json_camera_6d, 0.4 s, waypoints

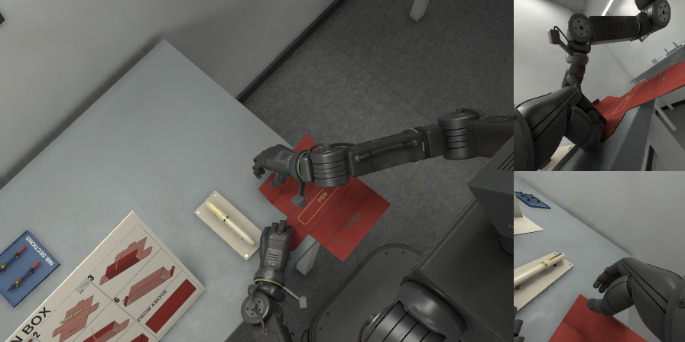R 21 15 1472, -21 41 89, -79 -61 10, 19, tips 13 24 105, 18 55 105, 3 55 106, -10 56 102, -23 58 92. L 68 127 1497, 22 -43 87, -6 89 45, 0, tips 18 -37 68, 14 -41 105, 5 -37 62, -9 -34 56, -19 -33 50. Base. Camera 1467, -1 -32 -95
{"right": {"position": [0.021, 0.015, 1.472], "rotation": [-0.578, 0.680, -0.452, -0.789, -0.606, 0.099], "gripper": 0.019, "thumb": [0.013, 0.024, 0.105], "index": [0.018, 0.055, 0.105], "middle": [0.003, 0.055, 0.106], "ring": [-0.010, 0.056, 0.102], "little": [-0.023, 0.058, 0.092]}, "left": {"position": [0.068, 0.127, 1.497], "rotation": [0.973, 0.153, -0.174, -0.059, 0.890, 0.452], "gripper": 0.000, "thumb": [0.018, -0.037, 0.068], "index": [0.014, -0.041, 0.105], "middle": [0.005, -0.037, 0.062], "ring": [-0.009, -0.034, 0.056], "little": [-0.019, -0.033, 0.050]}, "base": [0.000, 0.000, 0.000]}

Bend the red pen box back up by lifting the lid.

{"right": {"position": [0.018, 0.025, 1.500], "rotation": [-0.591, 0.664, -0.457, -0.792, -0.584, 0.176], "gripper": 0.019, "thumb": [0.013, 0.024, 0.105], "index": [0.018, 0.055, 0.106], "middle": [0.003, 0.055, 0.106], "ring": [-0.010, 0.056, 0.102], "little": [-0.023, 0.058, 0.092]}, "left": {"position": [0.068, 0.128, 1.502], "rotation": [0.973, 0.151, -0.172, -0.059, 0.893, 0.446], "gripper": 0.000, "thumb": [0.018, -0.037, 0.068], "index": [0.015, -0.035, 0.103], "middle": [0.005, -0.037, 0.062], "ring": [-0.009, -0.034, 0.056], "little": [-0.019, -0.033, 0.050]}, "base": [0.000, 0.000, 0.000]}
